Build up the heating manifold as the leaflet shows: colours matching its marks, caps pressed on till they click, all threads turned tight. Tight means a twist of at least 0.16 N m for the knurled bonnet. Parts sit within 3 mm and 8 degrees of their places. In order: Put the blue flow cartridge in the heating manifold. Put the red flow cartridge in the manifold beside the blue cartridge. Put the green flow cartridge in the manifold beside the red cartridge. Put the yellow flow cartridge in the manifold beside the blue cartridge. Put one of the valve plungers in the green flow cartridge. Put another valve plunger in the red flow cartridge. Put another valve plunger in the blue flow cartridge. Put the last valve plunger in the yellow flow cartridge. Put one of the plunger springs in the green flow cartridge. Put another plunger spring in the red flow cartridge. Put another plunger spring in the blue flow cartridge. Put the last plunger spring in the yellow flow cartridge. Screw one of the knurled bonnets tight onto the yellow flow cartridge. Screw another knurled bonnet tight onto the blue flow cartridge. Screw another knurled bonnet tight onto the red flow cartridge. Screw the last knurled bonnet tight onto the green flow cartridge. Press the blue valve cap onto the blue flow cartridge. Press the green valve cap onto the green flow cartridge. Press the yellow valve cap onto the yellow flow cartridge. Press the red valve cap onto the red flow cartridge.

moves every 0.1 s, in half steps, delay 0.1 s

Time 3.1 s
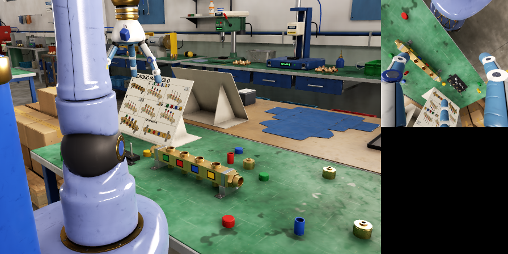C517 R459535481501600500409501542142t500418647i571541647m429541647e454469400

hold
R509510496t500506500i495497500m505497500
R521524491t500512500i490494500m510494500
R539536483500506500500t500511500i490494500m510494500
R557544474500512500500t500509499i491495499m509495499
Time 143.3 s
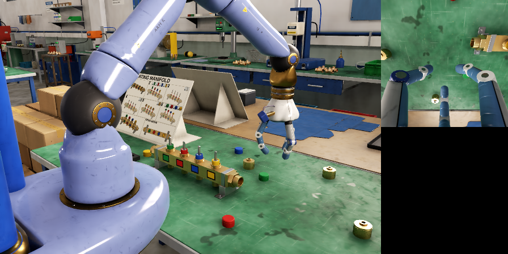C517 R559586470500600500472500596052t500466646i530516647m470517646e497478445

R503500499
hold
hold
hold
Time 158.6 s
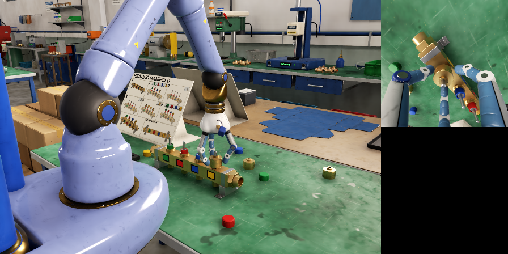C517 R516600492500600500404500527047t500469646i527516646m473515647e486475451

hold
R500500500
Rt500502500i498499500m503499500
Rt500504500i496498500m505498500
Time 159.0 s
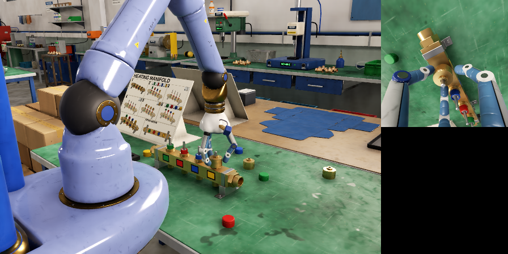C517 R516600492500600500402500518047t500469646i527516646m473515647e486475451

Rt500504500m505497500
Rt500501500i496498500m505497500
Rt500499500i496498500m502499500
Ri496498500m500500499
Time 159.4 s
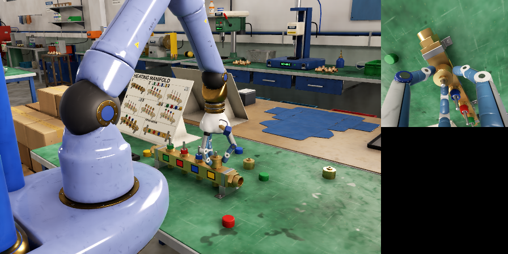C517 R516600492500600500402500518039t500471647i523513646m477513647e486475451

Ri496498500
Ri496498500
Rt500504499i497498499m505497499
Rt500508498i492495496m510494497
R500500500500506500500t500508497i491494495m511493496
R500500500500534500500t500509497i490494495m512493495
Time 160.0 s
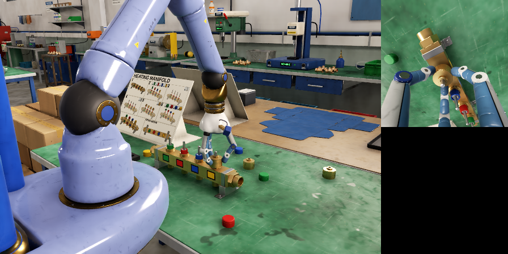C517 R516600492500600500402500518035t500472646i520512646m478513646e486475451

R501500498500564500500
R501498498500586500500i489494495m512492495
R501498498498600499500t500510497i488492494m513490494
R501500498498604499500t500511496i486491493m515489493
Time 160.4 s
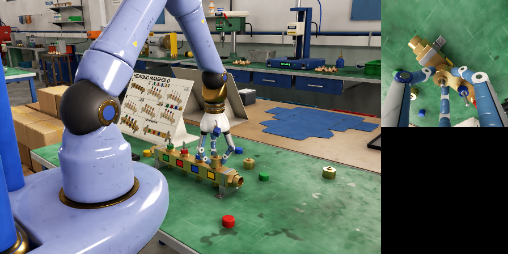C517 R516600493500600500417500556034t500473646i519512646m479514646e483475453

R501500498500604500500t500511496m516488492
R502498496500604500500
R500498496500604500500
R500500496498604499500i485490492e469506524
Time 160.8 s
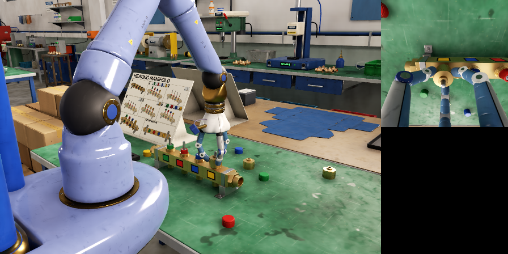C517 R516600493500600500481500598034t500474646i519512646m479514646e478475457

R501498494497604501500
R498498495500606500500
R498500495500604500500
R498498495500604500500e467512523
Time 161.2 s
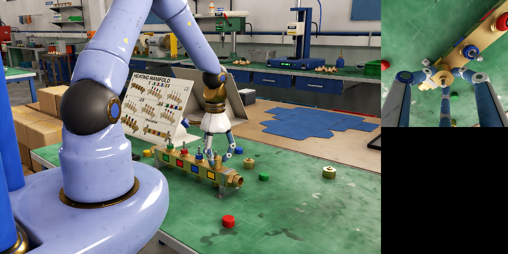C517 R516601493500600500556500583034t500474646i519513646m479515646e472477461

R498498495500604500500
R497498494498604499500
R496498495499602502500
R496498495500604500500i484491492m514486492
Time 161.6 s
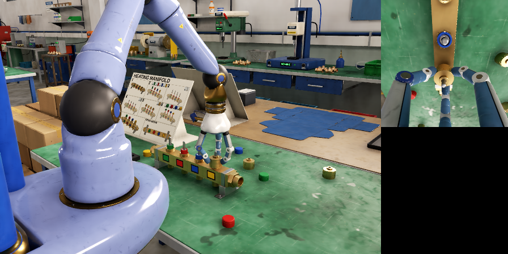C517 R517601493500600500598500520034t500474646i520512646m480515646e466480466

R496498495500606500500
R495498497500604500500e466520525
R496498498500604500500i482491492m513487492
R496498498500604500500
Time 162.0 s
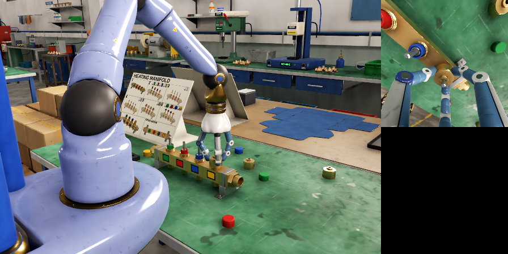C517 R517601492500600500583500444034t500473646i521512646m480514646e460483471

R496498500500604500500
R496498500500604500500
R496498500500604500500e470528522
R497498501500604500500
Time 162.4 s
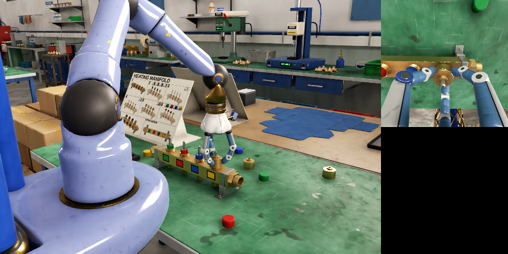C517 R517601492500600500520500402034t500473646i520512646m480513646e454488475

R496498503500596500500
R498498504500560500500
R499498502500522500500
hold
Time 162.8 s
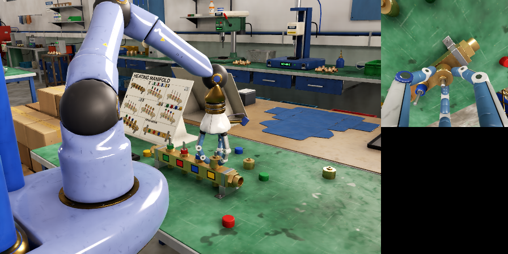C517 R516601492500600499457500410034t500473646i519512646m480513646e450493479

hold
R499498502502496501500t500506498i492496496m507493496
R499498502502490501500t500501500i500500501m501500500
R498498504500478500500t500499500i501500500m499500500
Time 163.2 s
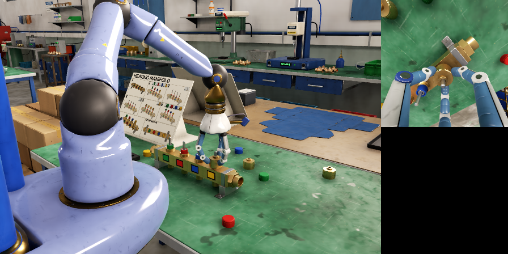C517 R516601492500600500456500410034t500473646i519512646m479513646e450493479

R498498504500462500500t500498500i501500500m499501500
R500498500500434500500t500497500i501500499m499501500e512486491
R500500500500408500500t500497500i501499499m498501500
R500500500500396500500t500499500i502500499m498501500
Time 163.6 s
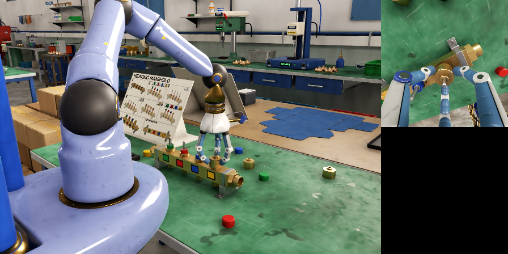C517 R516601492500600500486500401039t500470646i522514647m478514647e451491477

R500500500500394500500t500501500
R500500500499394502500i501500500
R498498499499394502500e524480481
R500498500500394500500
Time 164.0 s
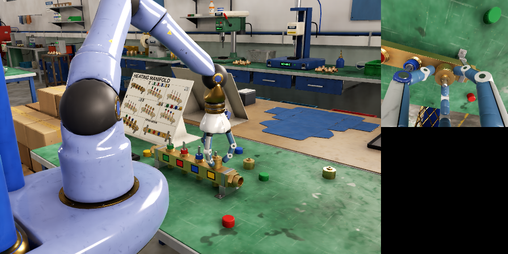C517 R516601492500600500561500420042t500470646i524515646m476515647e457485473

R500500500500394500500
R501500498499394502500
R499500497499394502500i499499500
R500500500502394501500
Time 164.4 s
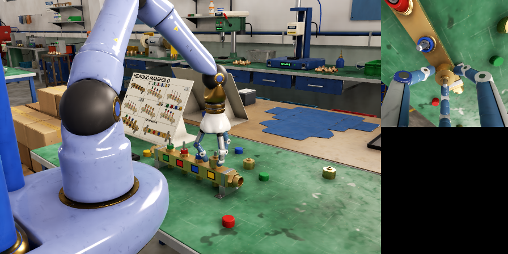C517 R516601492500600499599500488042t500470646i524515647m476515647e463481468

R500500500502394501500e525488479
R500498500500394500500
R497498501499394502500
R498500499499396502500
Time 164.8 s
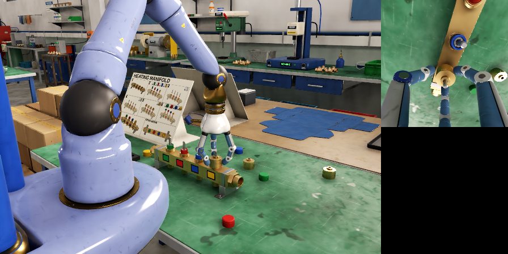C517 R516601492500600500577500563042t500470646i524515647m476515647e469478464

R500500500500396500500
R500500500500394500500
R500500500500394500500
R500500500499396502500
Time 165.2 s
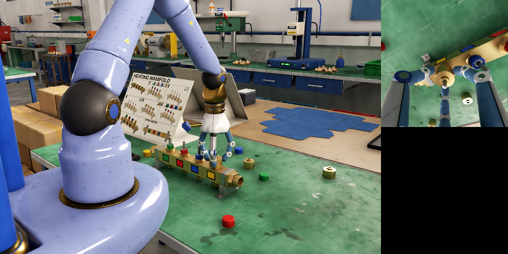C517 R516601492500600500508500600042t500470646i524514647m475515647e476476459

R498498499499394502500
R498498499502394501500e524496481
R500500500502394501500
R500500500500394500500
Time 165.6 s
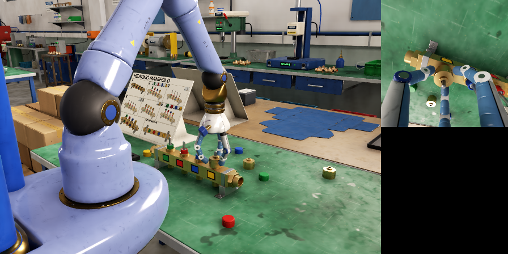C517 R516601492500600500434500575042t500470646i524514647m475515647e481475454

R500500500500402500500t500499500i503502500m498501500
R498500499500438500500m498500500
hold
hold
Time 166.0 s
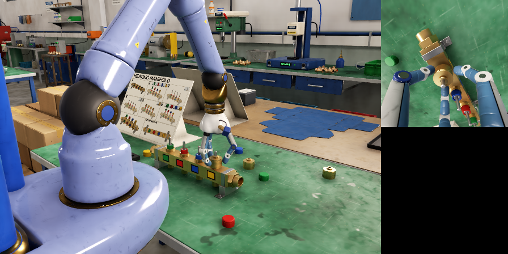C517 R516601492501600500402501519044t500470647i525515647m474516647e486475451

Ri501500500
Rt500503500i497498500m503498500
Rt500505500i496497500m505497500
Rt500505500i496497500
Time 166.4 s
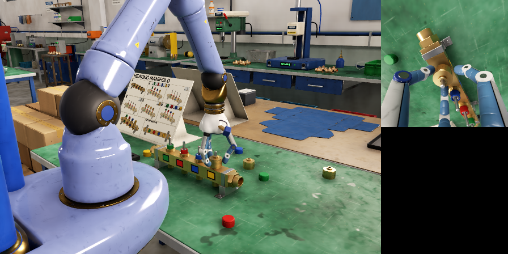C517 R516601492501600500402501518043t500471647i525515647m475515647e486475451

Rt500499500i495497500m505497500
Ri495497500m500499500
Ri495497500
Rt500501499i499500499m502499499
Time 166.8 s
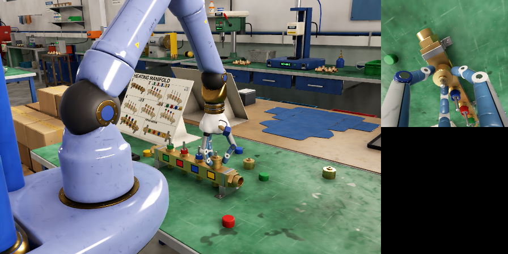C517 R516601492501600500402501518037t500470647i520511647m477513647e486475451

Rt500507498i493496497m509495497
Rt500512497i488493494m515492494
Rt500510497
R500498500500504500500
R500498500500532500500
R501500498500564500500
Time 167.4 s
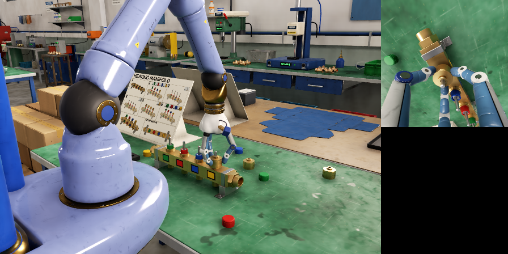C517 R516601492500600500403501523034t500472646i519511646m479513647e486475451

R501500498500586500500m512491494
R501498498500598500500t500510496i486493493m514490493
R501498498500604500500t500511496i485492492m515489492e469502524
R502500496500606500500t500512495i483491491m517488491
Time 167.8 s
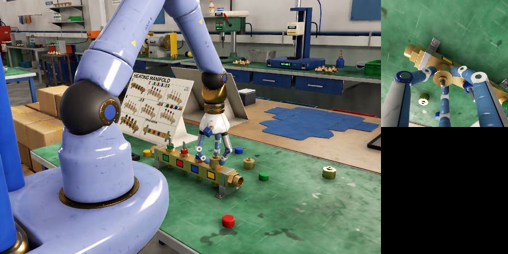C517 R516601493500600500437500578034t500473646i519511646m479514647e482475454

R502498496498604499500
R500498496497604501500t500511496
R500498496500604500500i484491492m517487491
R500498496500604500500
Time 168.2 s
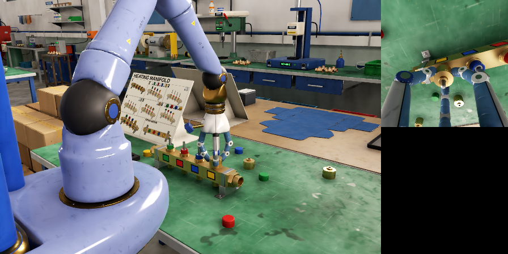C517 R516601493500600500510500599033t500474646i519512646m479514647e476476459

R499498493498604499500
R498498495497606501500
R498498495500604500500e467512523
R498498495500604500500
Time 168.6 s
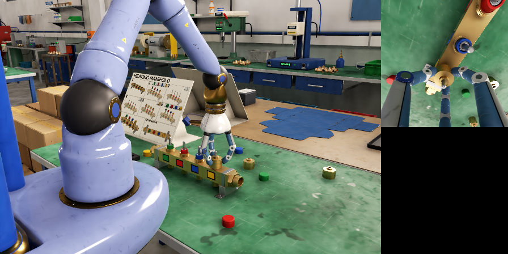C517 R517601493500600500578500563033t500474646i520512647m480515647e471478463

R498498495498604499500
R497498494499604502500
R496498495500604500500m515485491
R496498495500604500500
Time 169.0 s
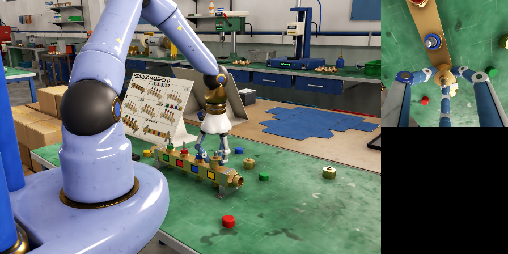C517 R517601493499600501600501490033t500474646i520512647m480514647e465481468

R496498495498604499500i481492491e466520525
R495498497499604502500
R496498498500604500500
R496498498500604500500
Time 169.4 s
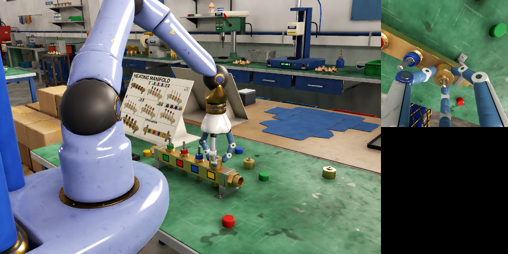C517 R517601492500600500563501423033t500473646i520511647m480513647e459485472

R496498500500602500500e468526521
R496498500500604500500
R497498501500604500500
R497498501500596500500
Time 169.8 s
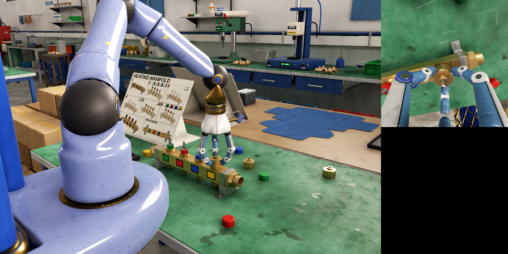C517 R516601492500600500491500400033t500473646i520511646m480513647e453490477

R496496503500562500500
hold
R499498502
hold
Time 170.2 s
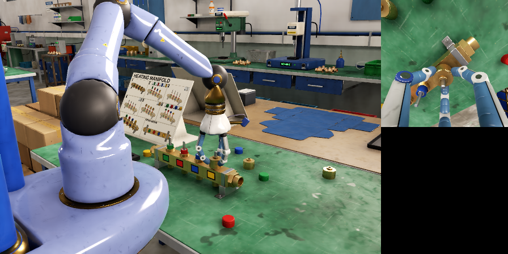C517 R516601492500600500456500410033t500473646i519511646m479513647e450493479

Rt500509497i486495494m512490494
R499496502500496500500t500503499i495498498m504497498
R499496502500492500500t500499500i501500500m499500500
R499498502500478500500t500499500i501500500m499500500e501498498
R499498502502462501500t500498500i501500500m499500500
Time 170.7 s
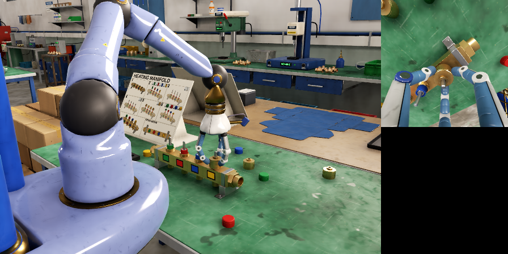C517 R516601492500600500460500408037t500472646i521513647m478514647e450493479

R499498502500432500500t500498500i502500500m499501500
R500500500500406500500t500497500i503500500m498502500
R498500499499396502500t500499500i502500499e523478483
R498498499499396502500t500501500i502500499
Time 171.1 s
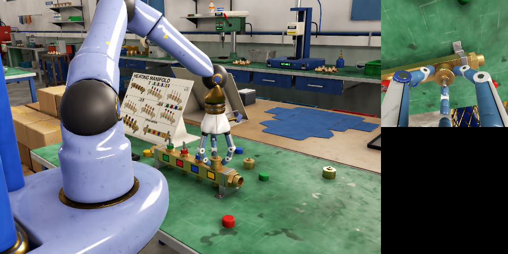C517 R516601492500600500514500401042t500469646i524514647m476515647e453489476

R500498500500392500500t500501500i502501500m497501500
R500500500500394500500
R501500498500394500500i502501500
R500498500500394500500t500499500e527482480
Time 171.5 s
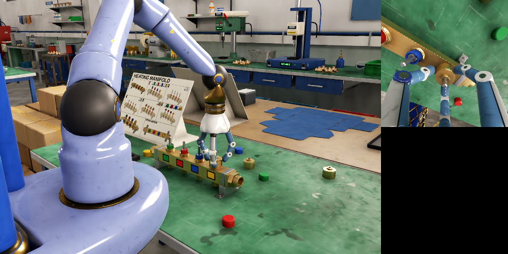C517 R516601492500600500581500442044t500470646i526515647m473516647e459484472

R500498500499394502500
R500500500499396502500
R500500500502396501500
R498500499502394501500
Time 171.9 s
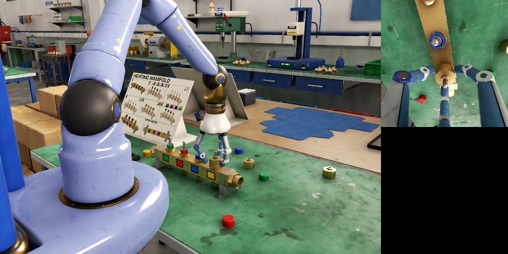C517 R516601492500600500598500518046t500469646i527515647m473516647e465481467

R500500500500394500500e526490482
R500500500499396502500
R500500500499394502500
R501498498500394500500
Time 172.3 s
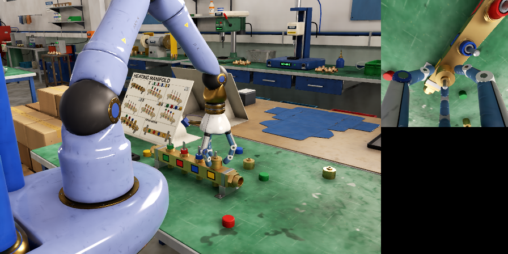C517 R516601492500600500556501583046t500469646i527515647m473516647e471478463

R500498500500396500500
R498500499500394500500
R498500499502394501500e523496483
R500500500501394503500
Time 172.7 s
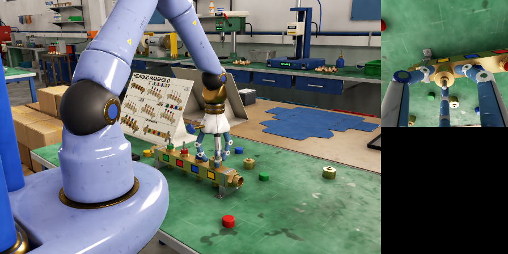C517 R516601492500600500478500598046t500469646i527515647m473516647e477476458

R500500500500396500500
R500500500500394500500
R500498500500394500500
R500498500502402501500
